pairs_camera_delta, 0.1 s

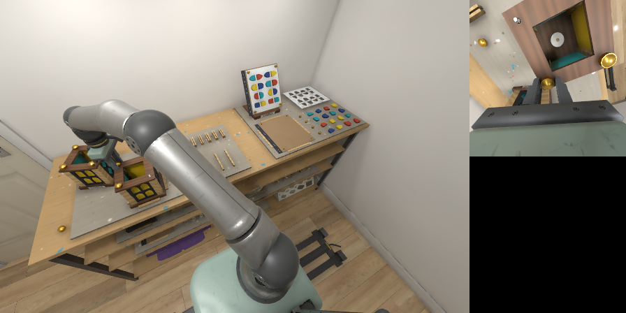R -480 28 710, 0 65 76, 12 75 -65, 30. Base. Camera 727, 0 -65 -76

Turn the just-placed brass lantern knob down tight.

rotation rx=+0.0 ry=-7.8 rz=-9.1 | base forward=+0 left=+0 turn_left=+0.0
